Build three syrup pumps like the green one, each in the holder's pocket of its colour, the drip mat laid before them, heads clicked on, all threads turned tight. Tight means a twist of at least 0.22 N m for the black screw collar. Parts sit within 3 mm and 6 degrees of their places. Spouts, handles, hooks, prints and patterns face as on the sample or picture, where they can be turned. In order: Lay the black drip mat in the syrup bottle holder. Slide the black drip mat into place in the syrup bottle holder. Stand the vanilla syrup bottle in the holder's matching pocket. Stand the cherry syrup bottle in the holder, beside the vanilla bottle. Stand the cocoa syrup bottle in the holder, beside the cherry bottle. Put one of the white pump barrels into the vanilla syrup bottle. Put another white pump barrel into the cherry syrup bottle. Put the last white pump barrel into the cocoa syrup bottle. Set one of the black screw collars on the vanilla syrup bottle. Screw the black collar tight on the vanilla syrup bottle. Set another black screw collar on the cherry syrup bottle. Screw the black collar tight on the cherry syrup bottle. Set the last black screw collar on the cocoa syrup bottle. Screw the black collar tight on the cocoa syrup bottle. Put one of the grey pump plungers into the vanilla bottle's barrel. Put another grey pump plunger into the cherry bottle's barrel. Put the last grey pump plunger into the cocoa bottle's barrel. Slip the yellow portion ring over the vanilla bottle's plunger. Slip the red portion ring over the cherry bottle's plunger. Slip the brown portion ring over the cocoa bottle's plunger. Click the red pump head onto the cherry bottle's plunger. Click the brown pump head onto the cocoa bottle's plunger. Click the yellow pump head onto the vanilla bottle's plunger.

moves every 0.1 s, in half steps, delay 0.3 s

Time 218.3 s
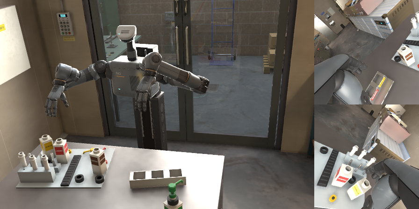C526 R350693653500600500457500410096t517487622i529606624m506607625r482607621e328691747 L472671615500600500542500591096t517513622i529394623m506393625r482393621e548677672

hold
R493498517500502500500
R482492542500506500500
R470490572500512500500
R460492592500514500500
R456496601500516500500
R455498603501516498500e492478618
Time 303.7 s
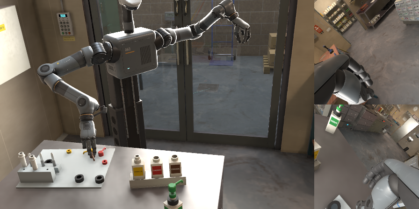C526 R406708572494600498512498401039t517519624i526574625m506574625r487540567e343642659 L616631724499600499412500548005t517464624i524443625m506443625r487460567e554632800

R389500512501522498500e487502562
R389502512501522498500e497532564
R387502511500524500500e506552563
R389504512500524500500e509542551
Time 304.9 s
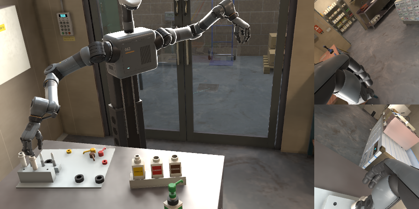C526 R334710581499600500457500410039t517519624i526574625m506574625r487540567e340653693 L616631724499600499412500548005t517464624i524443625m506443625r487460567e554632801

R497504501
hold
hold
hold
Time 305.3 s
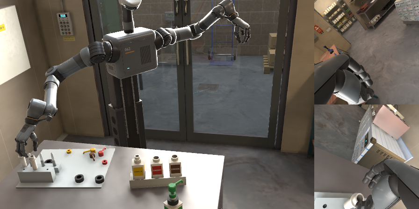C526 R329712582500600500443500418039t517519624i526574625m506574625r487540567e342656693 L616631724499600499412500548005t517464624i524443625m506443625r487460567e554632801

R499520502502500501500
R498538504
R498540504
R501532503
R500516500
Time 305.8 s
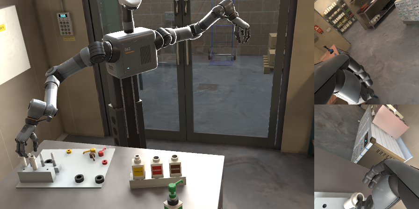C526 R329714582500600500443500418039t517519624i526574625m506574625r487540567e342657692 L616631724499600499412500548005t517464624i524443625m506443625r487460567e554632801

R500506500
hold
hold
Rt499503500i500498500m500496500
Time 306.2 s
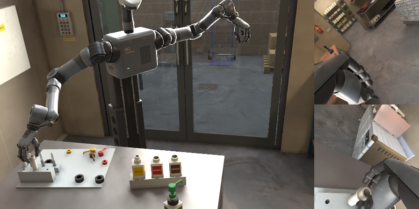C526 R329720582499600501443500418039t517519624i526574625m506574625r487540567e343659692 L616631724499600499412500548005t517464624i524443625m506443625r487460567e554632801

Rt499505500i500496500m500494500
Ri500496500
Rt500505500i500496500m500494500
Rt500504500i500496500m500494500
Rt500504500i500496500m500494500
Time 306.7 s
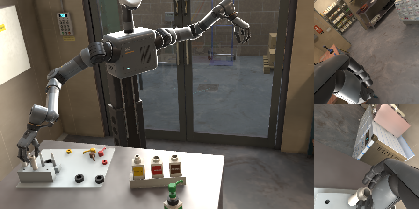C526 R329721582499600501443500418034t517521624i526572625m506571625r487540567e343660692 L616631724499600499412500548005t517464624i524443625m506443625r487460567e554632801

Rt500504500i500495500m500494500
Rt500499500i500495500m500499499
R500500500i500495500
Ri500495500
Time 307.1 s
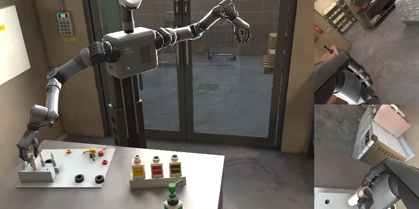C526 R329721582499600501443500418024t517526624i525567625m506564625r487540567e343659692 L616631724499600499412500548005t517464624i524443625m506443625r487460567e554632801

Rt501505499i500499499m500497499
Rt501510498i500498499m500496499r500500498
R500498500m500496499r500500497
R500480500m500495498
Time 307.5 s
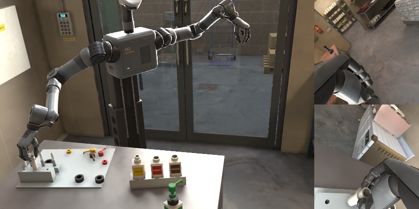C526 R329720582499600501443500418022t516524624i525562625m506563624r487540567e343659692 L616631724499600499412500548005t517464624i524443625m506443625r487460567e554632801

R500460500t500509498i500496499m500494498r500500497e488478504
R502444501r500500497
R500438500
R503438499r500500497
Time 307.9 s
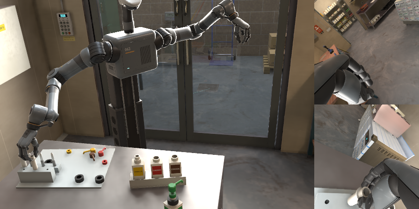C526 R329719582499600501443500418019t517527623i525563624m506563625r487540564e343659693 L616631724499600499412500548005t517464624i524443625m506443625r487460567e554632801

R512442498500496500500e499496502
R545452495500488500500e505510498
R582464491501482503500m500494497r500501497e503508493
R604470489501482503500
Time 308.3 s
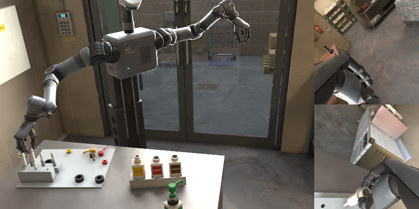C526 R329707582499600500443500418019t516527623i525562624m506563625r487540561e341654693 L616631724499600499412500548005t517464624i524443625m506443625r487460567e554632800

R609472489502484501500
R610472490500488500500t502511498i500496499m500493498r500501499
R611474488500488500500t502512497i500495498m500492497
R609476489500490500500r500501499e500494452
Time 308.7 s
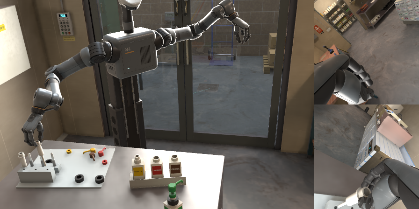C526 R344698581498600500452499412018t516527623i525562624m506562625r487541558e341655692 L616631724499600499412500548005t517464624i524443625m506443625r487460567e554632801

R609474489500490500500e502490444
R610474490500490500500e506494438
R611476488500492500500e509492430
R611478488500492500500e514486424
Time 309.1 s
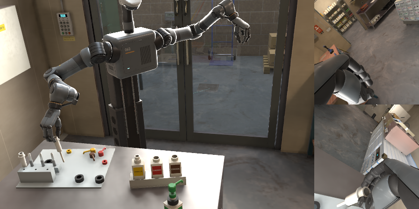C526 R368693578497600500460499408017t517528623i525562624m506562625r487542557e341655684 L616631724499600499412500548005t517464624i524443625m506443625r487460567e554632801

R610478490502490501500e519482419
R610478490500490500500e524478417
R611480488500492500500e532478414
R611480488500492500500
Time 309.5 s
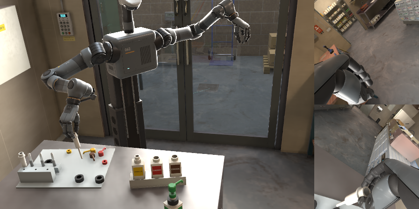C526 R392688576497600499466498406017t517528623i525562624m506562625r486542556e343653669 L616631724499600499412500548005t517464624i524443625m506443625r487460567e554632801

R613480489500490500500e545468413
R612482490501490498500e554474416
R609484489501492498500
R611484488498490499500
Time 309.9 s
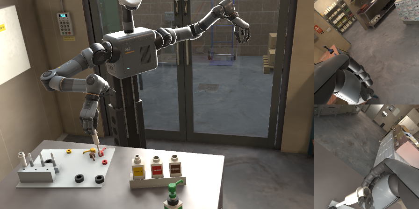C526 R416683573496600499472498404017t517528623i525562624m506562625r486542556e350648650 L616631724499600499412500548005t517464624i524443625m506443625r487460567e554632801

R613486489498490499500
R615488489500488500500
R617490490500488500500
R615494489498488499500m500491496
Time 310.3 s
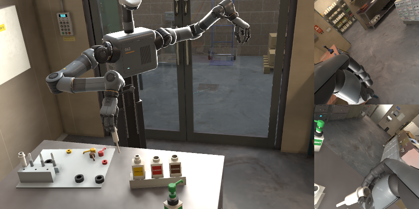C526 R440680571495600499478498402017t517528623i525562624m506562625r486542556e365646633 L616631724499600499412500548005t517464624i524443625m506443625r487460567e554632801

R612502490498486499500
R602512490498484499500
R584520491498484499500
R554526494500486500500
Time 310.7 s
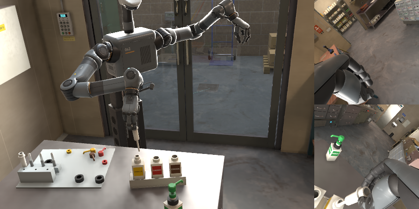C526 R464678568495600499486498401017t517528623i525562624m506562625r486542556e386652622 L616631724499600499412500548005t517464624i524443625m506443625r487460567e554632801

R527528498501490498500
R507518499499494497500
Rt500507498i500497499m500493496
hold
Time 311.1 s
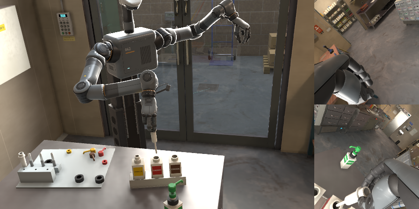C526 R483682567494600498498498400017t517528623i525562624m506562625r486542556e400654618 L616631724499600499412500548005t517464624i524443625m506443625r487460567e554632801

Ri500497500
R500504500
R497520501498500506500e501498498
R497538501496500509500
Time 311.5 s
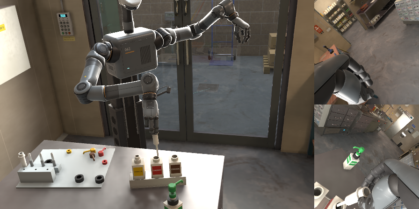C526 R483685566495600497500497400018t517527623i525562624m506561624r486542556e400655619 L616631724499600499412500548005t517464624i524443625m506443625r487460567e554632801

R498554499497500507500t500508499i500496499m500497499
R497568501
R497560501
R500540500
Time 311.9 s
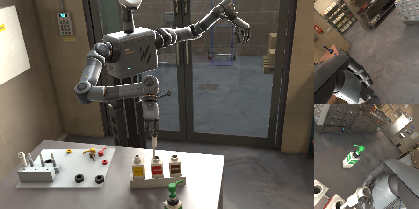C526 R483689566491600496500496400017t517528623i525562625m506559623r486542556e400655619 L616631724499600499412500548005t517464624i524443625m506443625r487460567e554632800

R500522500
hold
hold
hold
